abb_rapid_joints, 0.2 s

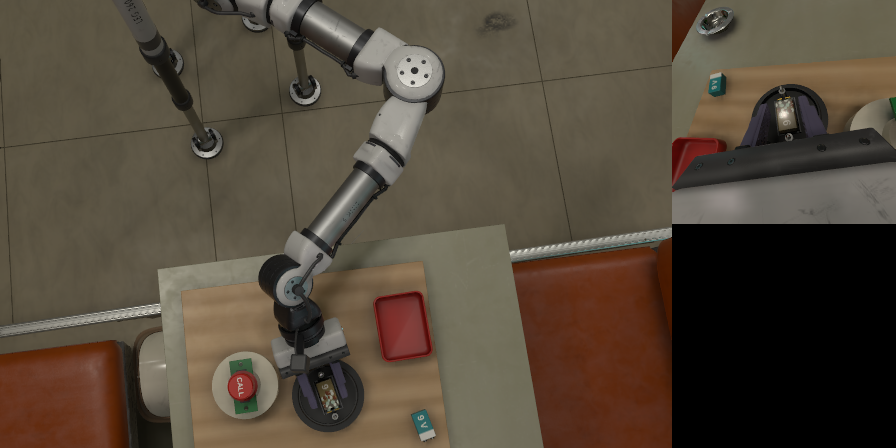R joints -34 93 91 101 137 63 -71, 907 -180 914, 80 -14 -59, -17 -98 0, 40. Torso joints 553. Camera 861 -134 2121, -15 8 -98, 49 87 0
MoveAbsJ [-33.8,93.2,90.9,101.2,136.8,63.1,-70.9], vmax, fine, tool0;
g_MoveTo 40.3;
Set_torso [553.2];

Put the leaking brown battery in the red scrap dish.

MoveAbsJ [-33.7,92.6,91.4,101.3,137.7,62.8,-71.3], vmax, fine, tool0;
